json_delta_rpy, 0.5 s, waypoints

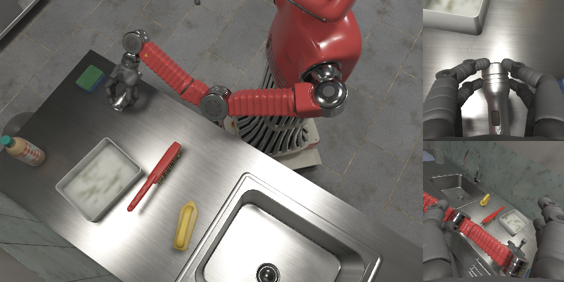R 447 -66 1353, 18 95 -25, 94 -9 33, 126, tips 18 -74 147, 18 74 147, -18 74 147, -18 -74 147. L 704 35 982, 50 51 -70, 72 -70 0, 15, tips 19 18 144, 18 -13 144, -18 -22 146, -18 29 147. Camera 487 614 2107, -7 -31 -95, -98 21 0

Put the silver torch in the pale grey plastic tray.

{"right": {"position": {"x": -0.4, "y": 0.1, "z": 0.1}}, "left": {"position": {"x": -0.4, "y": -0.2, "z": 34.1}, "rotation": {"roll": -0.1, "pitch": 0.2, "yaw": 0.0}, "grip": 0.00, "thumb": {"thumb_x": -0.4, "thumb_y": -14.5, "thumb_z": -6.0}, "index": {"index_x": 0.0, "index_y": 27.0, "index_z": -15.0}, "middle": {"middle_x": 0.0, "middle_y": 37.2, "middle_z": -20.2}, "ring": {"ring_x": 0.0, "ring_y": -43.1, "ring_z": -20.0}}}
